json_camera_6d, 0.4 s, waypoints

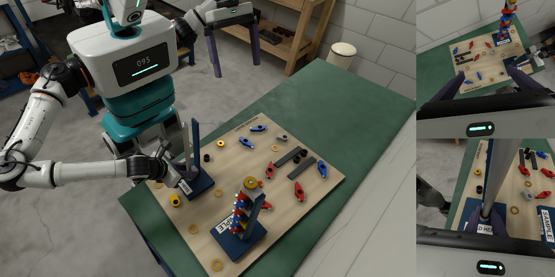R -65 121 902, 51 15 85, 64 59 -49, 29. L 91 -217 740, 21 88 42, -88 36 -31, 128. Base. Camera 835, 1 -65 -76
{"right": {"position": [-0.065, 0.121, 0.902], "rotation": [0.575, -0.793, -0.202, 0.640, 0.589, -0.493], "gripper": 0.029}, "left": {"position": [0.091, -0.217, 0.740], "rotation": [0.426, 0.304, -0.852, -0.880, 0.359, -0.312], "gripper": 0.128}, "base": [0.000, 0.000, 0.000]}

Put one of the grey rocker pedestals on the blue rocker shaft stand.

{"right": {"position": [-0.066, 0.131, 0.912], "rotation": [0.579, -0.791, -0.197, 0.634, 0.589, -0.502], "gripper": 0.042}, "left": {"position": [0.091, -0.217, 0.741], "rotation": [0.426, 0.304, -0.852, -0.880, 0.359, -0.312], "gripper": 0.128}, "base": [-0.001, 0.000, 0.000]}
